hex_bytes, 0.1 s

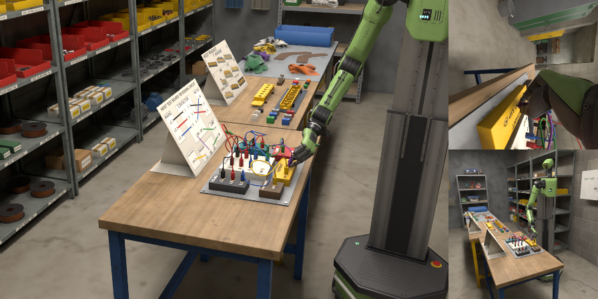R 270 819 1781, -70 71 -9, 10 -3 -99, 0, tips 8 40 123, 15 60 127, 7 45 63, -10 43 56. Base. Camera 1676, 0 40 92, 100 -1 0

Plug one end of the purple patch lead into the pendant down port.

7B88137D57EE7E7818FFF800800800800800800800800800800800800800800800
